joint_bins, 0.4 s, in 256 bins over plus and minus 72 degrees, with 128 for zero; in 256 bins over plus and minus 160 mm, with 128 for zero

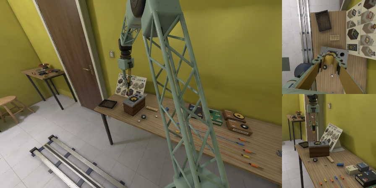R joints 3 32 85 0 63 -33, 852 -35 316, 0 0 -100, 50 -86 0, 30. Torso joints 31. Base. Head -24 32. Camera 62 174 722, 77 -34 -54, -40 -92 0

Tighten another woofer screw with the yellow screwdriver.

128 128 128 128 128 66 32 128 128 128 128 128 128
